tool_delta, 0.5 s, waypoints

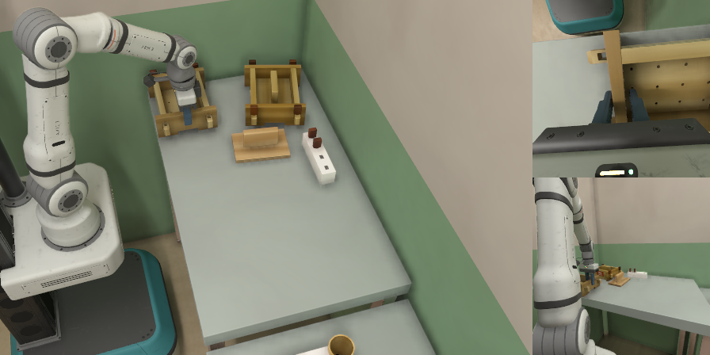R -196 1100 1138, 0 100 0, -28 0 96, 25. Base. Camera 1152, 2 77 64, 100 -3 0

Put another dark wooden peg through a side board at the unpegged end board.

R459473450500500528519
